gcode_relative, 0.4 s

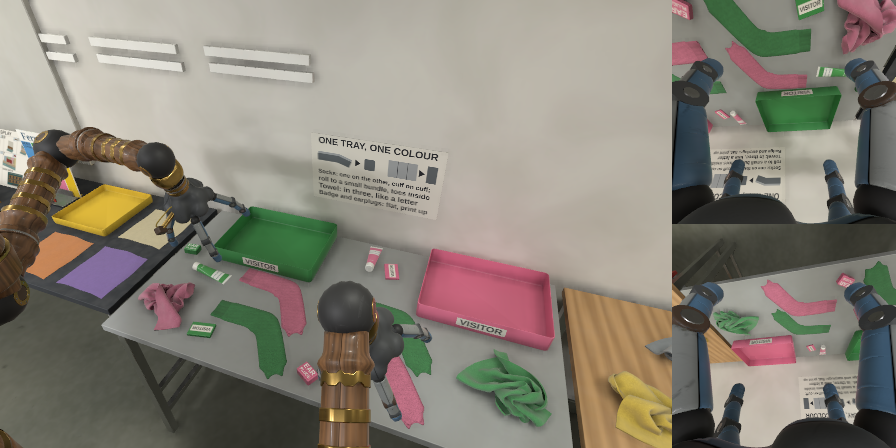R 689 -294 1230, 38 18 -91, 27 92 30, 195, tips 0 -110 179, 109 0 179, 0 109 179, -109 0 179. L 568 312 1230, 32 18 -93, -92 28 -27, 195, tips 0 110 179, 110 0 179, 0 -110 179, -110 0 179. Base. Camera 364 -641 1908, 45 67 -60, 83 -56 -1

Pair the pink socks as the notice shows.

T1 G91 G1 X1.1 Y-1.3 Z-0.9
T2 G91 G1 X1.4 Y-1.3 Z-0.3
M100 (base) 63.2 -60.4 7.5
